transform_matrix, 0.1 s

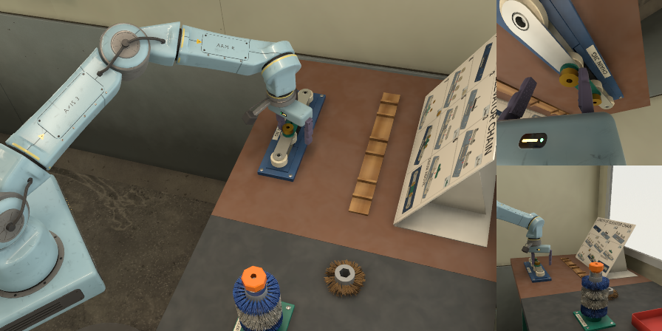R 717 36 62, 0 0 -100, -31 95 0, 72. Base. Camera 245 -832 1056, 26 61 -75, 87 -49 -10
matrix: -0.949 -0.314 0.005 0.717 -0.314 0.949 -0.003 0.036 -0.004 -0.005 -1.000 0.062; gripper: 0.072
base: 0.000 0.000 0.000

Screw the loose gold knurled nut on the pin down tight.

matrix: -0.949 -0.314 0.005 0.717 -0.314 0.949 -0.004 0.036 -0.004 -0.005 -1.000 0.066
